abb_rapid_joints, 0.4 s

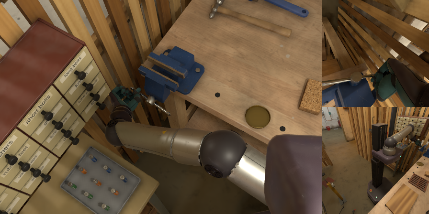R joints -91 78 11 44 -84 51 -2, 183 731 76, 96 3 -27, -17 83 -54, 0, tips 21 44 80, 18 43 123, 6 44 75, -10 40 67, -22 39 60. Torso joints 779. Camera -142 266 1098, 28 32 -91, 55 -82 -12
MoveAbsJ [-90.6,77.8,10.8,44.3,-84.0,51.3,-2.1], vmax, fine, tool0;
g_MoveTo 0.0;
Set_thumb [20.6,43.7,80.3];
Set_index [18.1,42.8,122.7];
Set_middle [6.1,43.5,74.7];
Set_ring [-10.2,40.0,66.6];
Set_little [-22.1,38.5,59.8];
Set_torso [779.1];

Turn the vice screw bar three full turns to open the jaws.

MoveAbsJ [-92.0,80.9,6.7,51.7,-89.9,48.1,11.7], vmax, fine, tool0;
Set_thumb [21.0,44.6,80.3];
Set_index [16.7,50.1,125.4];
Set_middle [6.0,43.4,75.5];
Set_ring [-10.2,40.0,66.5];
Set_little [-22.0,38.5,59.7];
Set_torso [777.4];
